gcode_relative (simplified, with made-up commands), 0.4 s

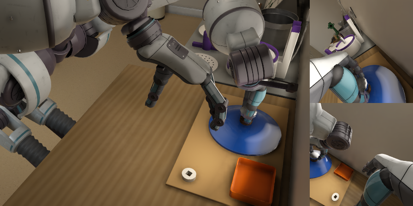R 658 -238 268, 0 0 -100, 100 0 0, 119, tips 21 -14 152, 30 130 154, 6 130 155. L 788 31 85, 0 -1 -100, 0 -100 1, 39, tips 23 -28 153, 31 -87 154, 6 -88 154. Base. Camera 785 -699 676, -29 71 -64, 93 38 -1

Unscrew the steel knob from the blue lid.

T2 G91 G1 X0.5 Y1.1 Z0.1 A0.0 B-0.1 C15.1 S24.0
